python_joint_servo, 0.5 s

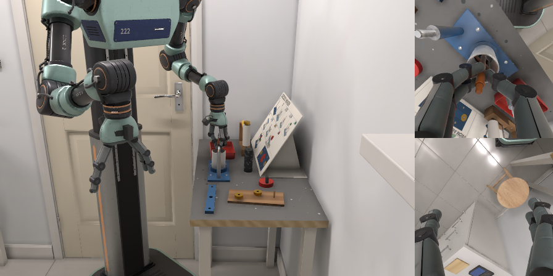R joints 18 20 96 21 -114 -88, 493 -347 293, 0 0 -100, 0 100 0, 126, tips 0 -75 146, 12 74 147, -12 74 147. L joints -40 14 120 10 -77 5, 202 285 120, 3 1 -100, -100 3 -3, 0, tips 0 9 145, 12 -7 146, -12 -8 146. Torso joints 932. Base. Camera 1191 -765 672, -67 66 -34, 71 71 0
right.servo_j([0.316, 0.353, 1.681, 0.369, -1.991, -1.529])
right.gripper.move(0.126)
right.move_thumb(0.000, -0.075, 0.146)
right.move_index(0.012, 0.074, 0.147)
right.move_middle(-0.012, 0.074, 0.147)
left.servo_j([-0.701, 0.241, 2.090, 0.176, -1.350, 0.093])
left.gripper.move(0.000)
left.move_thumb(0.000, 0.009, 0.145)
left.move_index(0.012, -0.007, 0.146)
left.move_middle(-0.012, -0.008, 0.146)
torso.move(0.932)
base.move(0.000, 0.000, 0.000)

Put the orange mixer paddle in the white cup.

left.servo_j([-0.700, 0.240, 2.088, 0.174, -1.349, 0.093])
left.gripper.move(0.025)
left.move_thumb(0.000, 0.023, 0.145)
left.move_index(0.012, -0.022, 0.146)
left.move_middle(-0.012, -0.022, 0.146)
